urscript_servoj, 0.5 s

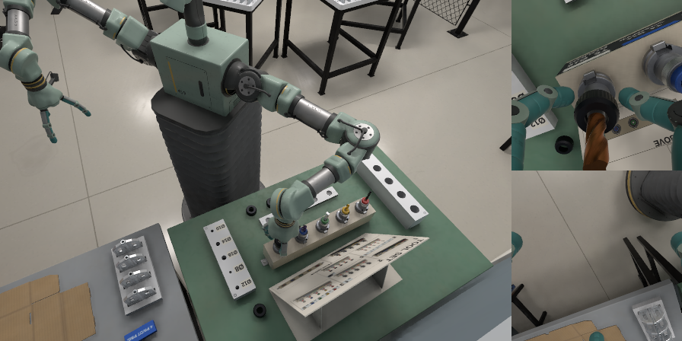R joints -25 134 20 118 -79 74 107, 397 -335 319, 0 0 -100, 0 100 0, 142, tips 0 -82 147, 71 41 147, -71 41 147. L joints 33 87 -44 114 -127 98 148, 342 486 137, 0 0 -100, -88 47 0, 49, tips 0 32 147, 28 -16 147, -28 -16 147. Torso joints 417. Base. Camera 724 598 1044, -52 -28 -80, -49 87 1
servoj([-0.4363, 2.3404, 0.3481, 2.0580, -1.3715, 1.2990, 1.8652]) # right
rq_move(0) # right
set_thumb([0.000, -0.082, 0.147]) # right
set_index([0.071, 0.041, 0.147]) # right
set_middle([-0.071, 0.041, 0.147]) # right
servoj([0.5819, 1.5166, -0.7664, 1.9891, -2.2083, 1.7050, 2.5887]) # left
rq_move(168) # left
set_thumb([0.000, 0.032, 0.147]) # left
set_index([0.028, -0.016, 0.147]) # left
set_middle([-0.028, -0.016, 0.147]) # left
set_torso([0.417])
set_base([0.000, 0.000, 0.0000])

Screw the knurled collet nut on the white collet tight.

servoj([-0.4371, 2.3408, 0.3485, 2.0573, -1.3713, 1.2990, 1.8650]) # right
servoj([0.5881, 1.5148, -0.7736, 1.9871, -2.2090, 1.7067, 2.3642]) # left
rq_move(213) # left
set_thumb([0.000, 0.025, 0.146]) # left
set_index([0.021, -0.013, 0.146]) # left
set_middle([-0.021, -0.013, 0.146]) # left
set_base([0.000, 0.000, -0.0005])
